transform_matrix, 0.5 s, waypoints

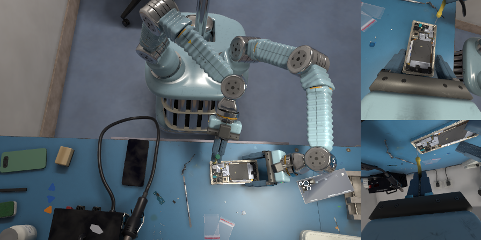R 574 41 99, 81 -16 -56, 20 98 0, 8. L 601 157 23, 4 -74 -67, -100 -6 0, 77. Camera 754 -78 930, -34 0 -94, -3 100 1
right matrix: -0.552 0.196 0.810 0.574 0.111 0.981 -0.162 0.041 -0.826 0.001 -0.563 0.099; gripper: 0.008
left matrix: 0.040 -0.998 0.044 0.601 -0.665 -0.059 -0.745 0.157 0.746 0.000 -0.666 0.023; gripper: 0.077

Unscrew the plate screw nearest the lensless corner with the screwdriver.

right matrix: -0.566 -0.130 0.814 0.575 -0.078 0.992 0.104 0.039 -0.821 -0.004 -0.571 0.094; gripper: 0.000
left matrix: 0.039 -0.998 0.043 0.601 -0.665 -0.058 -0.744 0.157 0.745 0.001 -0.667 0.023; gripper: 0.067
